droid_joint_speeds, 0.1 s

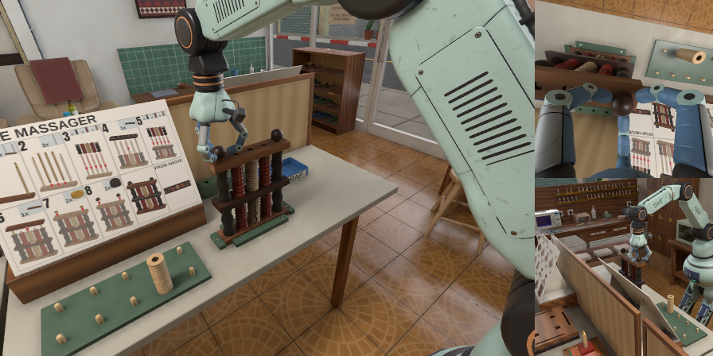R joints -9 27 73 -1 72 -59, 550 85 1078, 0 0 -100, 37 93 0, 36, tips 0 -26 133, 23 13 133, -23 13 133. Torso joints 268. Base. Camera 31 322 1360, 69 -50 -53, -59 -80 -2

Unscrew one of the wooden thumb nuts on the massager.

[0.01, 0.03, -0.05, 0.00, 0.02, 2.08, 0.74, 0.000, 0.000, 0.000, 0.000, 0.000, 0.000, 0.000, 0.000, 0.000, 0.000, 0.000, 0.000, 0.00]
